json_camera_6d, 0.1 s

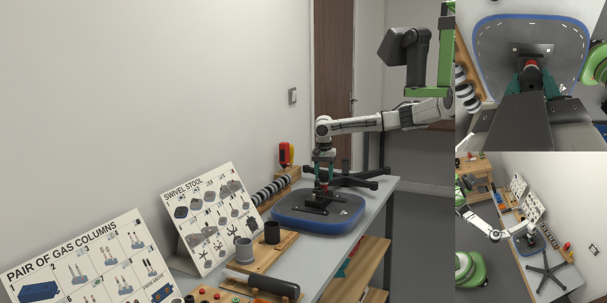R 409 107 1749, 6 97 26, 93 4 -37, 45. Base. Camera 729, -6 -97 -25
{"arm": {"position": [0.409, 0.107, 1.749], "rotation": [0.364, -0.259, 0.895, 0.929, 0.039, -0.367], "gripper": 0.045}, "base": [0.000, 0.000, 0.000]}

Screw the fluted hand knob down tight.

{"arm": {"position": [0.409, 0.106, 1.750], "rotation": [0.757, -0.211, 0.618, 0.650, 0.155, -0.744], "gripper": 0.035}, "base": [0.000, 0.000, 0.000]}
